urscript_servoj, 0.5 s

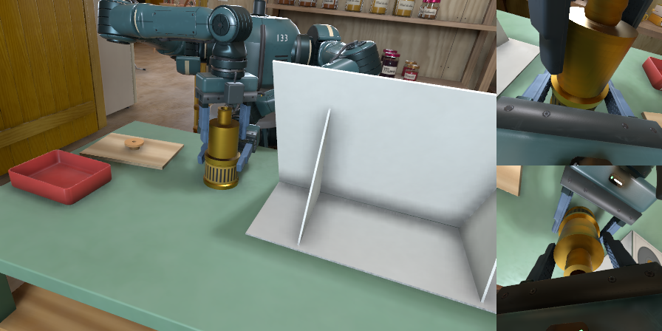R joints 106 28 -95 82 -77 95 -145, 516 -128 110, 0 -1 -100, -32 95 -1, 72. L joints 97 -1 -118 101 9 -72 -64, 523 -132 52, 90 -36 -24, -37 -93 0, 74. Torso joints 261. Base. Camera 1154 -183 364, -88 15 -45, 13 99 9
servoj([1.8443, 0.4862, -1.6605, 1.4251, -1.3408, 1.6501, -2.5289]) # right
rq_move(88) # right
servoj([1.6949, -0.0119, -2.0514, 1.7605, 0.1595, -1.2622, -1.1248]) # left
rq_move(83) # left
set_torso([0.261])
set_base([0.000, 0.000, 0.0000])

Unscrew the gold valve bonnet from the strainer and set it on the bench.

servoj([1.8936, 0.4825, -1.7320, 1.4267, -1.2906, 1.6050, -1.4526]) # right
servoj([1.6952, -0.0112, -2.0512, 1.7626, 0.1593, -1.2634, -1.1239]) # left
rq_move(109) # left
